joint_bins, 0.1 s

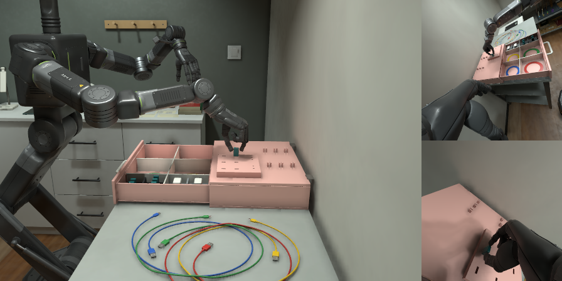R joints 68 31 -61 66 -136 61 -146, 676 -229 935, 6 0 -100, 100 -1 6, 9, tips 15 29 124, 15 64 126, 6 43 74, -10 40 66, -21 39 59. L joints 60 49 -32 107 84 -90 -10, 458 214 1085, 0 0 -100, -57 82 0, 96, tips 15 12 123, 21 -106 124, 4 -106 125, -13 -107 122, -28 -104 102. Torso joints 327. Base. Camera 641 -1363 1324, -4 95 -31, 100 4 0

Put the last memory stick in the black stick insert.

128 128 128 128 128 128 128 7 128 129 128 129 125 127 128 128 128 128 128 128 128 128 128 128 128 128 128 128 128 128 255 128 128 128 128 128 128 128 128 128 128 128 128 128 128 128 128 128 128 128
